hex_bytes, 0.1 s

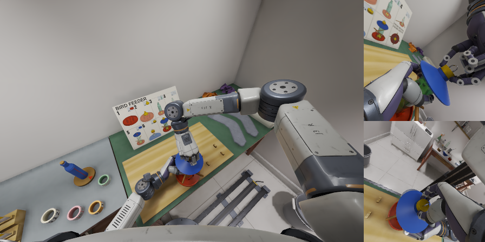R 37 502 256, 1 100 0, 43 0 -90, 29, tips 15 25 124, 24 68 125, 6 69 126, -9 40 60, -21 40 55. L 30 581 256, 100 0 3, 3 0 -100, 54, tips 16 -11 124, 24 -80 125, 7 -80 125, -10 -43 56, -22 -42 51. Base. Head -1 47. Camera 731, 0 73 68, 100 0 0

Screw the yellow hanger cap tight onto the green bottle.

7FC80A7FF7FD8048BADAB800800800800800800800800800800800800800800800800800800800800800984800800800800800800800800800800800800800800800800800800800800
